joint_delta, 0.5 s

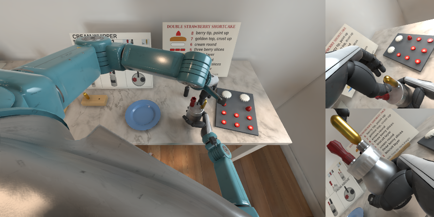R joints 11 -3 -29 60 128 -29 -42, 436 100 84, 2 100 -4, 100 -2 -1, 33, tips 15 21 122, 21 73 123, 4 64 123. L joints 70 31 -81 119 36 -85 79, 439 53 228, 0 -7 -100, -99 13 -1, 29, tips 15 -24 125, 24 -68 126, 7 -68 125. Torso joints 454. Base. Head 30 57. Camera 89 35 638, 47 27 -84, 50 -87 0

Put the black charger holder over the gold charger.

R500498503496501497495485t502531492i499484498m500486494 L530553540383595511437535t500517500i500482500m500482500 B500500500
